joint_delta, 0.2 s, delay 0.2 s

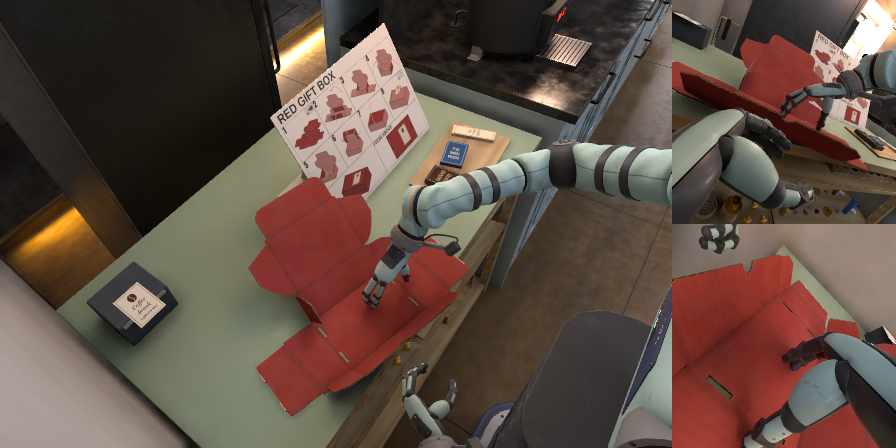R joints 57 34 -54 91 87 -67 0, 491 -14 19, -1 0 -100, 27 96 0, 80, tips 13 -7 104, 18 86 105, 3 86 105. L joints -20 19 -13 124 87 -40 23, 324 95 38, 8 -96 -27, -100 -8 0, 40, tips 13 -13 105, 18 -66 105, 3 -66 105. Torso joints 220. Base. Camera 237 406 853, 42 -47 -78, -80 -60 -7

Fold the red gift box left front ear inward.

R493491497485483513494501i499499500m500500500 L453484509489550540415499t500500500m500500500 B500500500
